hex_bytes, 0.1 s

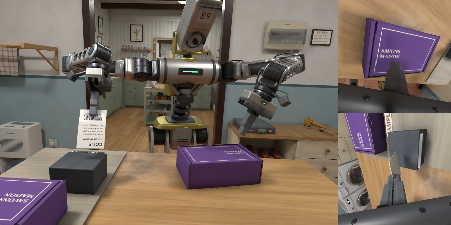R -219 145 648, 5 82 -57, -11 57 81, 0. L 245 203 700, -43 90 -8, -88 -44 -17, 0. Base. Camera 355, 1 21 98, 100 -3 0

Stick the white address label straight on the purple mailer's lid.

800800800800800800FF3800800800800800800FFE800800800
